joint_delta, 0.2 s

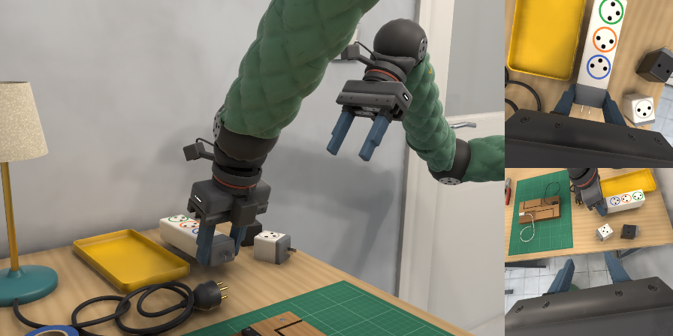R joints 76 1 -59 110 -105 89 15, 553 322 179, 5 59 -81, 100 -8 0, 56. L joints -11 131 -10 121 -70 33 22, 642 531 35, 33 -4 -94, -12 -99 0, 46. Torso joints 523. Camera 102 1001 322, 69 -69 -21, -71 -71 1

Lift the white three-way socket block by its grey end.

L556488492504530537467490
